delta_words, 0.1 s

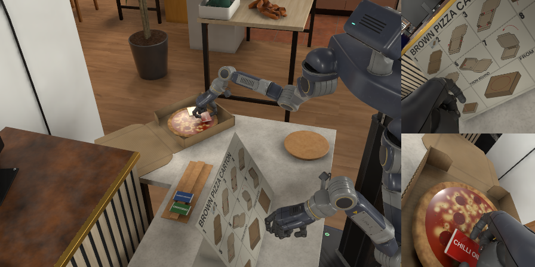R -36 1105 1526, 0 100 0, -98 0 -22, 25, tips 16 19 107, 17 73 108, 6 45 63, -10 42 57, -22 41 52. L 193 975 745, -10 99 -3, 98 10 -16, 38, tips 15 -10 113, 15 -83 114, 6 -44 74, -10 -40 66, -21 -39 59. Base. Camera 1121, -3 62 79, 100 5 0

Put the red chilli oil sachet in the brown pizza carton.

R up 3 close 3t500501500i500500500m500500500r500500500l500500500 L right 0 close 1t500499499i500500500m500500500r500500500l500500500
